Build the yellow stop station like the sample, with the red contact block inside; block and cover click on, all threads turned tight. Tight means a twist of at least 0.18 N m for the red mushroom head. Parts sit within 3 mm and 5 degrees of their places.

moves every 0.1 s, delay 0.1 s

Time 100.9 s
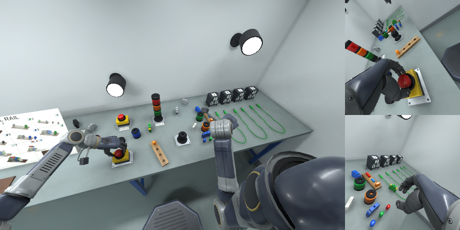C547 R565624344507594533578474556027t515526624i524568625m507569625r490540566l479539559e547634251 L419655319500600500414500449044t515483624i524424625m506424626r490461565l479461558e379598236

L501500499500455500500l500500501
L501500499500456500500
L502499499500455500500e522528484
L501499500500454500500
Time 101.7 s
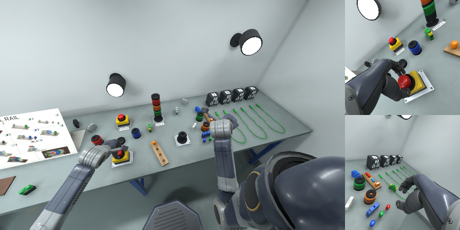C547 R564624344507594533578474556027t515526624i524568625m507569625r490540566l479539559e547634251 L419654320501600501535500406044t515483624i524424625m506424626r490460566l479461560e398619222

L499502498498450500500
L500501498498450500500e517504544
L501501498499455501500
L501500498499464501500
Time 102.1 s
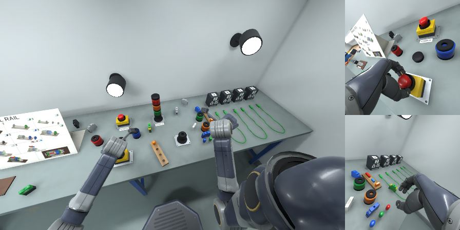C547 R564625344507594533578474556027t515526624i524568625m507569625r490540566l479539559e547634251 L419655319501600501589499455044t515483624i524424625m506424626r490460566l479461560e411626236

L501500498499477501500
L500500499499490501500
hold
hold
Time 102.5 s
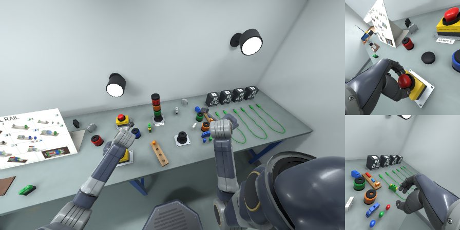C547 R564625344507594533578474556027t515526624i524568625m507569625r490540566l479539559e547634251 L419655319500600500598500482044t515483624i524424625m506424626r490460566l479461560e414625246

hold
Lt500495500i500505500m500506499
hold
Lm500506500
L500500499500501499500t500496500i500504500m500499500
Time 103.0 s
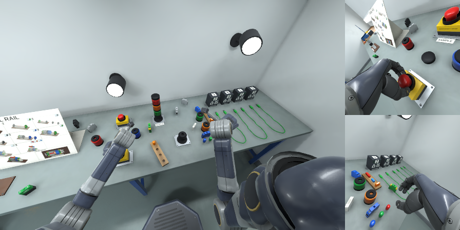C547 R564625344507594533578474556027t515526624i524568625m507569625r490540566l479539559e547634251 L419655319500600500598500482037t515479624i524428625m506428625r490460566l479461560e414625246

L501499499500502499500i500502500m500502500
L501499498500505500500t501488498i499505499m500506498r500500498l500500498
L500500499500514500500t501481495i499509497m500511496r500500497l501500497e495501488
L500500499500524500500t500486496i499508498m500508497
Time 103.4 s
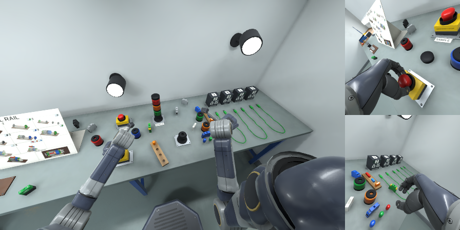C547 R564625344507594533578474556027t515526624i524568625m507569625r490540566l479539559e547634251 L419655319500600499597500476034t516477624i524429625m506428625r490460565l478461559e414625245

L500500499501536500500t500485496i499509498m500509497r500500497l501499497e493504466
L500499499501546500500r500500497
L500499499500551500500t501483497l500500498e483495458
L501499499500553500500t501481495i499510498m499510497r500500497l500500498e468483466
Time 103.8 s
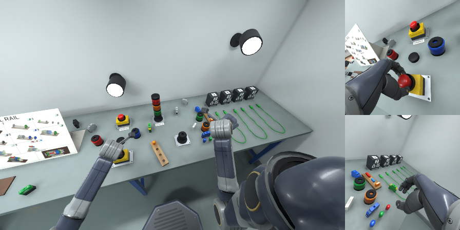C547 R564624344507594533578474556027t515526624i524568625m507569625r490540566l479539559e547634251 L419655319500600500567499426033t515477624i523430625m506429625r490460561l479460555e410627231

L501499499501553500500t501478495i499511498m499511497l500500498
L501500499501552499500t501477494m500512497r500499497l500499498
L501500499500550499500l500499498
L500500499500548500500r500499498l500499498
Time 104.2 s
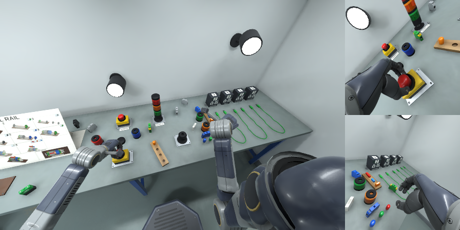C547 R565625344507594533578474556027t515526624i524568625m507569625r490540566l479539559e547634251 L419655319500600500495500400032t515477624i524430625m506429625r490459558l479459553e394616220

L500500499500546500500
L500500499500545499500
L500500499500546499500t502479494m499512496r499499499
L501500499500550500500
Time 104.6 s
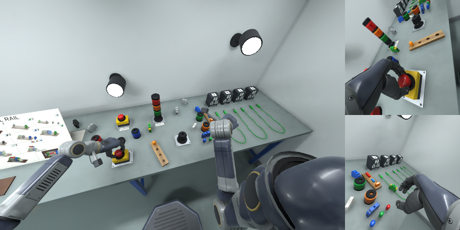C547 R564625344507594533578474556027t515526624i524568625m507569625r490540566l479539559e547634251 L419655319500600500433500426032t515477624i524430625m507429625r490459557l478459551e379599226

L501499500500553500500t501480495
L501499500500554499500
L501499499500554499500r500499499e509485556
L501499499500555500500
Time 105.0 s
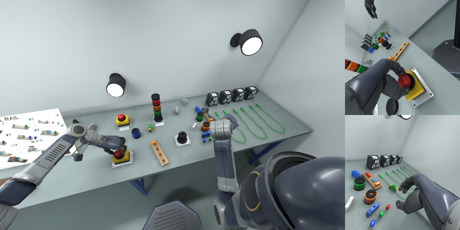C547 R565625344507594533578474556027t515526624i524568625m507569625r490540566l479539559e547634251 L419655319501600500400501495032t516477624i524430625m506429625r490458556l478459551e379595244

L501499499500553501500t501484496i499509498m500509497e518482554
L502499499500548500500t500487497i499507498m500508498
L501499499500542500500t499485496i499508498
L501499499500534500500t497482496i499509498m500508498e517489528
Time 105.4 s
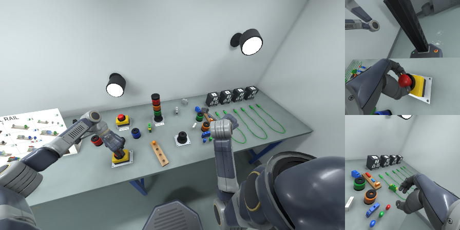C547 R565624343507594533578474556027t515526624i524568625m507569625r490540566l479539559e547634250 L419655319500600500424501565033t519478624i523430625m506430625r490457556l478459551e386587265

L500499499500528500500t495478494i499511497m501509497
L501499499501522500500i499511497m501510496
L501499499501517500500t492479493
L501499499500510500500t490479494
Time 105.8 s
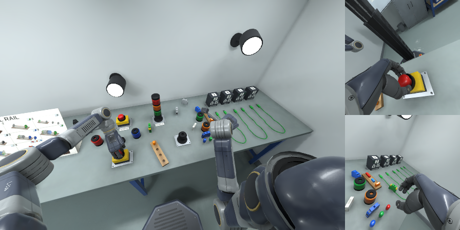C547 R565624343507594533578474556027t515526624i524568625m507569625r490540566l479539559e547634250 L419655319501600500453500588031t522477624i523430625m505431625r490457556l478459551e391584274

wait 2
Lt489478494m501509497
hold
Lt488479494
L501498498
Lt489481494i500510498m501508497
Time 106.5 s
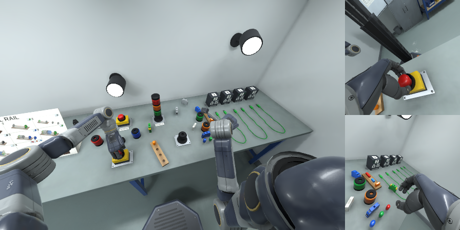C547 R565624343507594533578474556027t515526624i524568625m507569625r490540566l479539559e547634251 L419655319501600500458500591032t519477624i523430625m505431625r490457556l478459551e392584275

Lt490481494i500509498
Lt490482494
Lt491483495i499508499m501507498
Lt494488497i499505499m501505498
Lt499496500i500501500m500501500
Lt501501500i500499500m500499500
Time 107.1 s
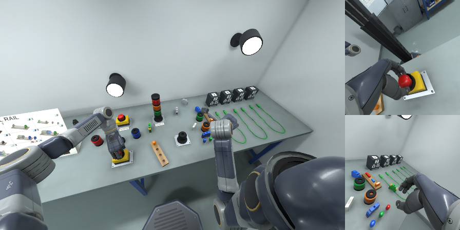C547 R565624343507594533578474556027t515526624i524568625m507569625r490540566l479539559e547634250 L419655319501600500458500591033t516478624i524430625m506431625r490457556l478459551e392584275

Lt501502500i500498500m500498500
L500495499t500502500i500496500m500496500
L500482499t500503500i500495500m500495500r500500501
L501469496502500501500t499511500i500488500m500487500r500503503l500501504e488484494
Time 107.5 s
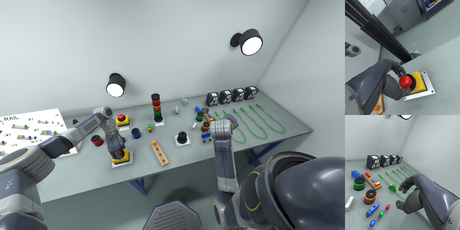C547 R565625343507594533578474556027t515526624i524568625m507569625r490540566l479539559e547634250 L419653319501600500458500591039t517481625i524427625m506428625r490457556l478459551e392583275

L504462486507500502500t499515500i500485500m500484500r500502506l500501503e476482480
L507463473511500503500r500501504l501503504e468477469
L510471460512500503500i499493500r500500503l501501504e468477463
L512480451511500502500t499502500r500500502l501501504e472487457
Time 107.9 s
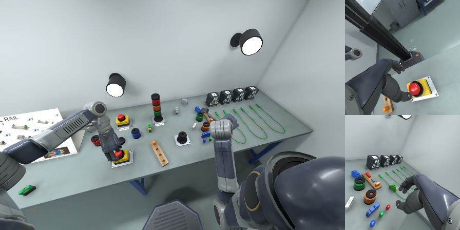C547 R565625343507594533578474556027t515526624i524568625m507569625r490540566l479539559e547634250 L421638311497599512459488590068t516495625i524412626m506412625r490460561l478461555e382575267

L513484450511500502500r500500502e477495455
L512486454510500502500r500500502l500500502e483495460
L510489463508500502500r500500502e489494470
L508492474505500501500r500500502l500500501
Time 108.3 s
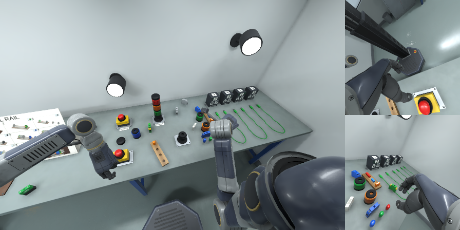C547 R565625344507594533578474556027t515526624i524568625m507569625r490540566l479539559e547634251 L426631292494596528459472587070t515496625i523411626m506411625r490460564l479461559e372571249

L504496487503500500500r500500502
hold
L501500499
L501499499499500500500
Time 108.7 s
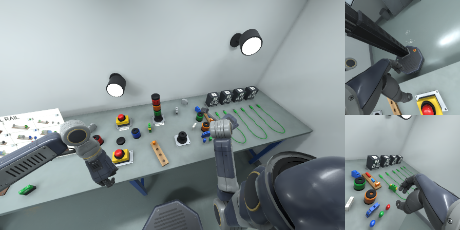C547 R564625344507594533578474556027t515526624i524568625m507569625r490540566l479539559e547634251 L427630287493594532459468586070t515496625i523411626m506411625r490460566l478461559e370570243

L501499499
hold
hold
hold
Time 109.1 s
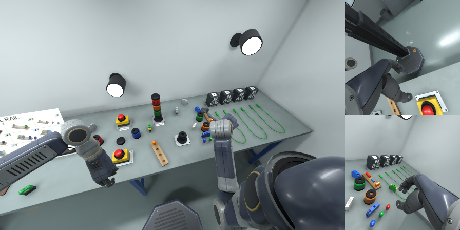C547 R564625344507594533578474556027t515526624i524568625m507569625r490540566l479539559e547634251 L427629287493595531459469586070t515496625i523411626m506411625r490460566l478461559e370570243

hold
hold
hold
hold
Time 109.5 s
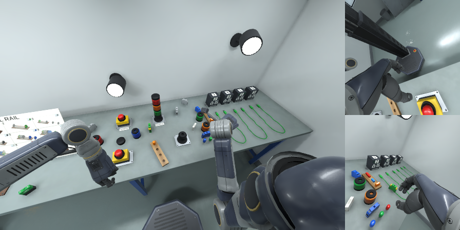C547 R565625344507594533578474556027t515526624i524568625m507569625r490540566l479539559e547634251 L427629287493595531459469586070t515496625i523411626m506411625r490460566l478461559e370570243

hold
hold
hold
hold
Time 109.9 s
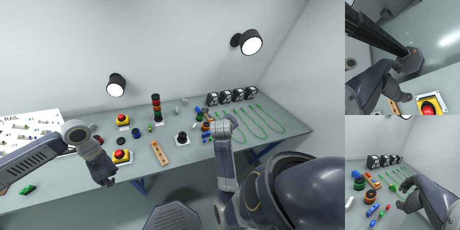C547 R565625344507594533578474556027t515526624i524568625m507569625r490540566l479539559e547634251 L427629287493595531459469586070t515496625i523411626m506411625r490460566l478461559e370570243

done
